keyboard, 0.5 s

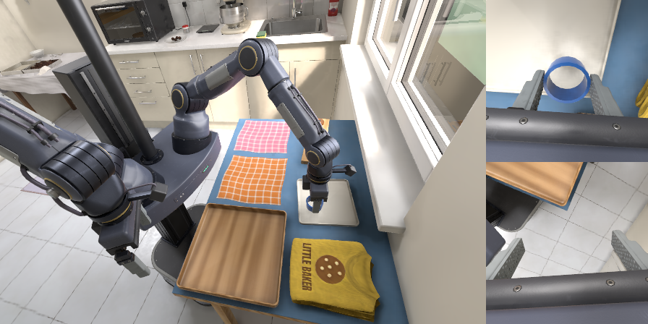R -266 437 241, 0 100 0, 27 0 -96, 110. L 158 659 476, -1 100 0, -13 0 -99, 55. Base. Camera 716, -9 68 73, 99 12 0

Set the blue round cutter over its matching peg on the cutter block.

L> d23 r31 w87 e4 x10
